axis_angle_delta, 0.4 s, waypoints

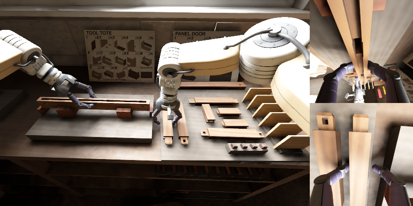R 454 -108 31, 0 0 -100, 14 99 0, 50, tips 0 -34 146, 0 33 147. L 548 200 109, -4 -59 -81, 98 -19 9, 19, tips 0 17 146, 0 -19 146. Base. Head -8 44. Camera 109 -10 501, 70 -10 -70, -14 -99 0

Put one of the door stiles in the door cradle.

right position: 0.0 0.0 0.0; gripper: 5.0; thumb: 0.0 0.1 0.0; index: 0.0 0.1 0.0
left position: 0.0 0.1 -0.8; rotation: -0.98 0.16 -0.12 0.2; gripper: 0.4; thumb: 0.0 -3.1 -1.6; index: 0.0 4.6 -3.2
base: 0.0 0.0 0.0
